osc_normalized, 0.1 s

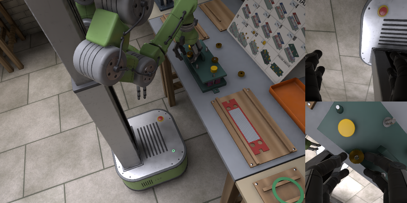R 301 -28 881, 0 0 -100, 68 -73 0, 32, tips 19 -24 147, 18 24 147, -18 24 146, -18 -24 147. L 66 215 525, -24 12 -96, -2 -99 -12, 126, tips 18 74 147, 18 -74 147, -18 -74 147, -18 74 147. Base. Camera 22 -769 1601, 7 62 -78, 94 -30 -15

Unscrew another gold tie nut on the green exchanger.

[-0.002, 0.001, 0.019, 0.000, 0.000, 0.000, 0.38, 0.000, 0.000, 0.000, 0.000, 0.000, 0.000, 0.000, 0.000, 0.000, 0.000, 0.000, 0.000, 0.000, 0.000, 0.000, 0.000, 0.000, 0.000, -1.00, 0.000, 0.000, 0.000, 0.000, 0.000, 0.000, 0.000, 0.000, 0.000, 0.000, 0.000, 0.000, 0.000, 0.000, 0.000]
